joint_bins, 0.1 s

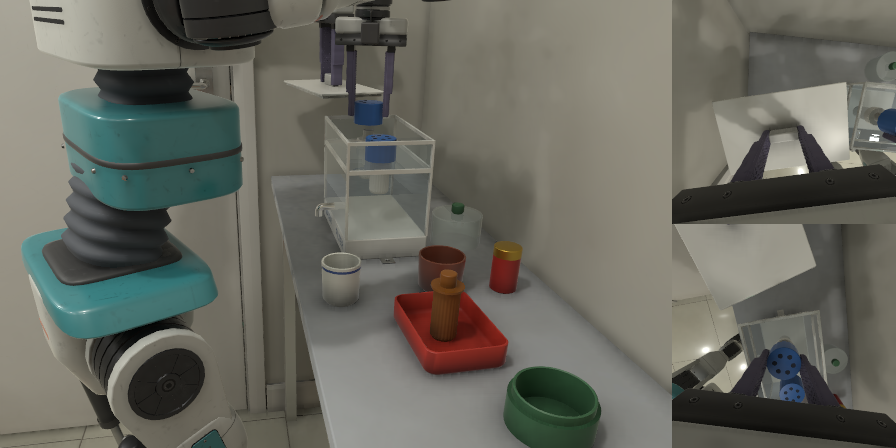R joints 98 2 -89 71 -82 94 -156, 480 42 239, -1 0 -100, 70 -71 0, 54. L joints 112 37 -110 73 -71 90 -160, 555 264 271, 0 0 -100, -23 -97 0, 49. Torso joints 388. Base. Camera -216 -767 420, 57 74 -37, 80 -60 2

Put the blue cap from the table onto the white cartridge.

126 128 127 128 127 126 128 87 128 128 128 128 128 128 128 78 128 128 128 128
